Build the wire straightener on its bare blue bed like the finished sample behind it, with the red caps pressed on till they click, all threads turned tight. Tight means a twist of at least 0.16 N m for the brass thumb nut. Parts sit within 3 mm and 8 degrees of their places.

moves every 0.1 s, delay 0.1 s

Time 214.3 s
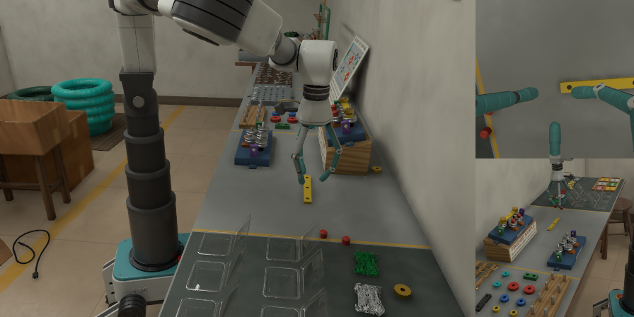C525 R544617459500600500570500572048t500470699i527515699m473516700e483511397

R525505438499503500500
R523507441
R520511448500502500500
R517515456
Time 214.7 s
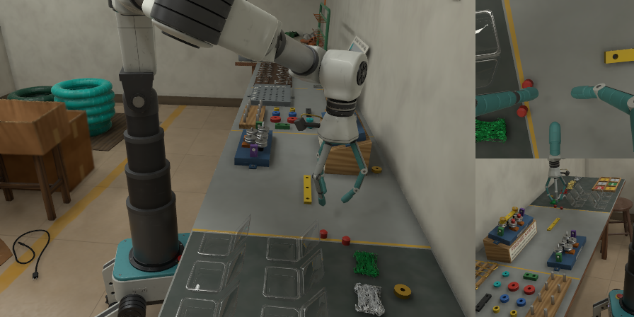C525 R552619438500600500572500570048t500470699i527515699m473516700e479511395

R513520467
R510523477e508502504
R505524487499500499500
R502522494
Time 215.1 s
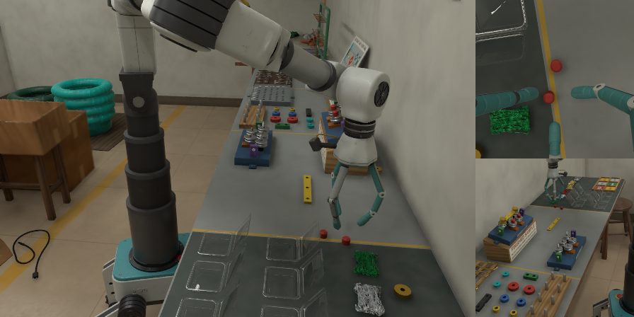C525 R556627427499600501572500569048t500470699i527515699m473516700e480512396

R499515499
hold
R499501501
hold
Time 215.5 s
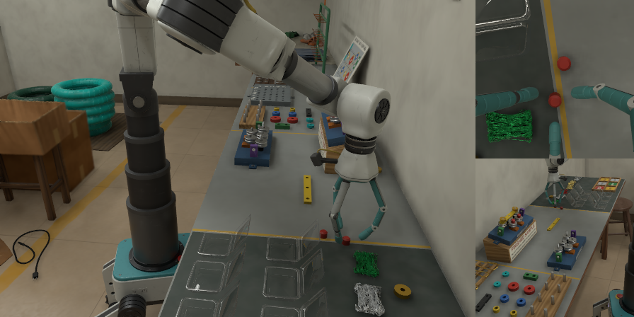C525 R557632426500600500572500569048t500470699i527515699m473516700e482513396

hold
hold
R499504501t500502500i498499500m502498500
R499509501t500508500i493496500m507495500
R499511501t500511500i490495500m511494500
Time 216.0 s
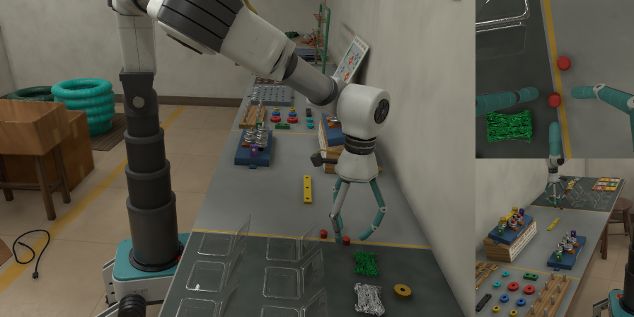C525 R557632426500600500572500569045t500471699i526514699m475515700e482513397

R499507501t500511500i490495500m511494500
R498503501t500502500i499500500m501499500
Rt500505499i494496498m506496498
Rt500502500i498499500m503499500
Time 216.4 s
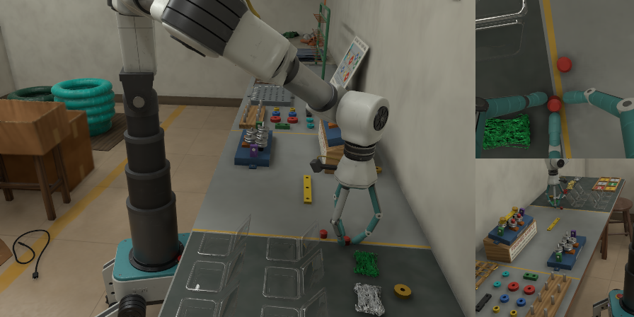C525 R557635426500600500572500569025t500482699i517510699m484509700e483514397

Rt500504501i497498501m504498501
Rt500503501i498499501m502499501
Rt500503499i496498499m504498499
Rt500508497i490494496m511494496
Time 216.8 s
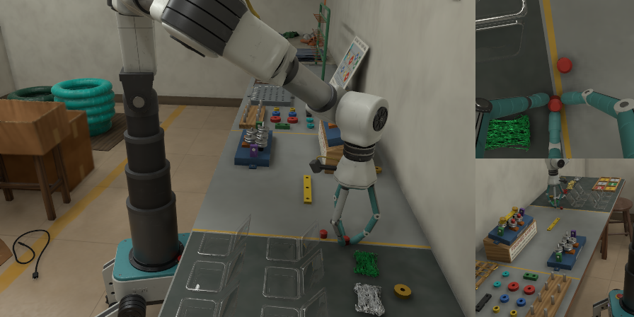C525 R557635426500600500572500569016t500486700i513508700m488507700e483514397

Rt500511496i486491494m515491494
Rt500511496i485491494m515491494
Rt500511496
hold
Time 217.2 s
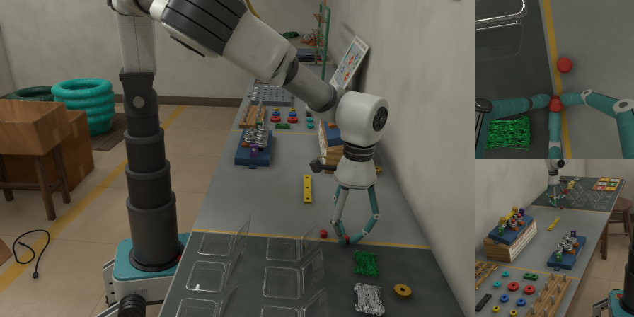C525 R557635426500600500572500569012t500488699i512507699m490506699e483514397

Ri485491494m514492494
Rm515491493
hold
Rt500511496i484490493
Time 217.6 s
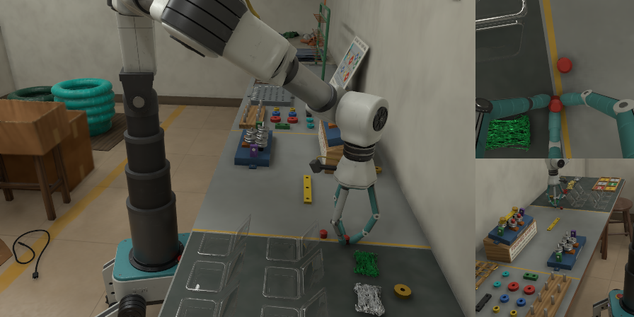C525 R557635426500600500572500569012t500488698i512507699m491505699e483514397

Rt500509497i486491495m512493495
R499494501t500507498i489493496m510495496
R499485502
R498477505
